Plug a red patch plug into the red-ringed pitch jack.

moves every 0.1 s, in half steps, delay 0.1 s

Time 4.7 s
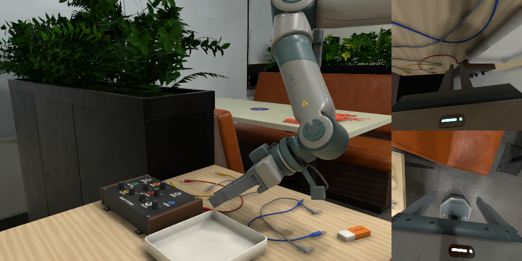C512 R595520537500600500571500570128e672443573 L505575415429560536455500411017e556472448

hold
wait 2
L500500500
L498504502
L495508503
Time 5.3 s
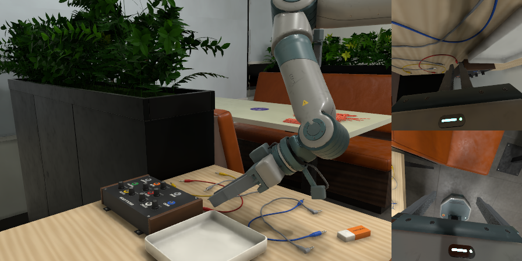C512 R595520537500600500571500570128e672443573 L505575415429560536455500411017e556472448

L495510503
L495510503
L495510503
L495510503
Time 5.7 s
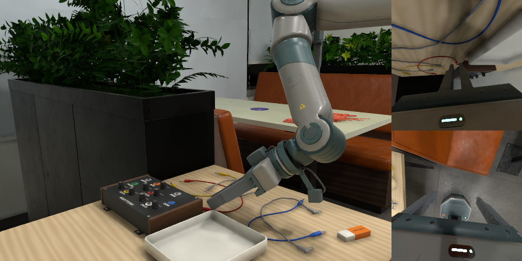C512 R595520537500600500571500570128e672443573 L503577416429560536455500411017e556474448

L495510503
L497508503
L497506503
L498504502
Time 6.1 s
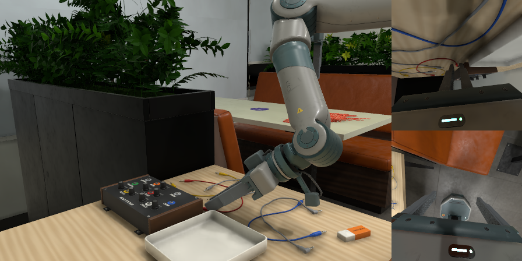C512 R595520537500600500571500570128e672443573 L502579416429560536455500411017e556476449

L498502502
L500502502
L500502502
L498504502
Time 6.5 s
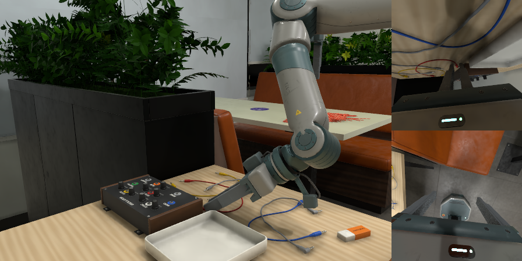C512 R595520537500600500571500570128e672443573 L502580417429560536455500411017e556476449

L498506502
L502498500
hold
hold
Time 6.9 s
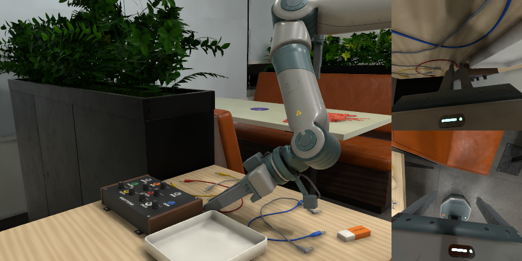C512 R595520537500600500571500570128e672443573 L502580417429560536455500411017e556477449

hold
hold
hold
L502498500500500500483
hold
